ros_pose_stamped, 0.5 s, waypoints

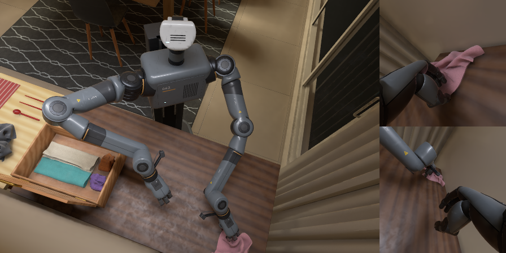R 504 -192 994, 1 0 -100, 94 33 0, 34, tips 16 22 123, 26 72 124, 6 72 124, -15 72 121. L 749 53 833, 14 5 -99, -94 -30 -15, 27, tips 17 -25 124, 25 -68 125, 6 -69 125, -15 -69 121. Base. Camera 721 -223 2074, -41 21 -89, 31 95 8
right_pose: {position: {x: 0.5037, y: -0.1918, z: 0.9942}, orientation: {x: 0.578, y: 0.816, z: 0.000, w: 0.003}}
right_gripper: {position: 0.0336}
right_thumb: {thumb_x: 0.0165, thumb_y: 0.0216, thumb_z: 0.1234}
right_index: {index_x: 0.0258, index_y: 0.0719, index_z: 0.1244}
right_middle: {middle_x: 0.0056, middle_y: 0.0716, middle_z: 0.1244}
right_ring: {ring_x: -0.0148, ring_y: 0.0719, ring_z: 0.1213}
left_pose: {position: {x: 0.7494, y: 0.0527, z: 0.8330}, orientation: {x: -0.804, y: 0.590, z: -0.044, w: 0.062}}
left_gripper: {position: 0.0273}
left_thumb: {thumb_x: 0.0170, thumb_y: -0.0248, thumb_z: 0.1236}
left_index: {index_x: 0.0255, index_y: -0.0683, index_z: 0.1247}
left_middle: {middle_x: 0.0056, middle_y: -0.0689, middle_z: 0.1245}
left_ring: {ring_x: -0.0145, ring_y: -0.0687, ring_z: 0.1213}
base: {forward: 0.0000, left: 0.0000, turn_left: 0.000}

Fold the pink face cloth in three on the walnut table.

right_gripper: {position: 0.0335}
right_thumb: {thumb_x: 0.0166, thumb_y: 0.0214, thumb_z: 0.1234}
right_index: {index_x: 0.0262, index_y: 0.0720, index_z: 0.1244}
right_middle: {middle_x: 0.0056, middle_y: 0.0717, middle_z: 0.1244}
right_ring: {ring_x: -0.0153, ring_y: 0.0720, ring_z: 0.1213}
left_pose: {position: {x: 0.7524, y: 0.0531, z: 0.8184}, orientation: {x: -0.804, y: 0.590, z: -0.044, w: 0.062}}
left_gripper: {position: 0.0275}
left_index: {index_x: 0.0256, index_y: -0.0683, index_z: 0.1248}
left_middle: {middle_x: 0.0056, middle_y: -0.0695, middle_z: 0.1245}
left_ring: {ring_x: -0.0147, ring_y: -0.0686, ring_z: 0.1214}
